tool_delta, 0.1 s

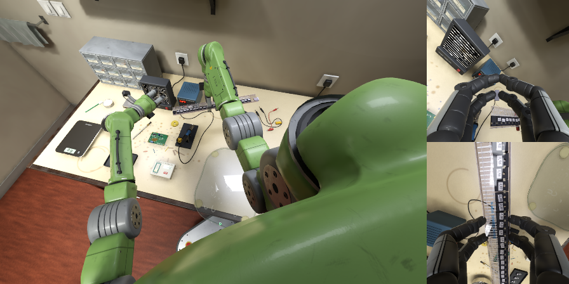R -7 626 563, 0 100 0, 17 0 -99, 37, tips 17 -27 145, 18 26 145, -18 27 146, -18 -27 146. L -247 569 555, 27 40 88, 69 -72 12, 0, tips 18 7 142, 18 -4 142, -18 -10 146, -18 8 146. Head -32 60. Camera 846, 0 87 49, 100 0 0

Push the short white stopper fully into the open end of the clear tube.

R500500500500500500485t501537482i505451469m505451470r505550470 L505499505500500500501t500506502i500493503m500505498r500495498
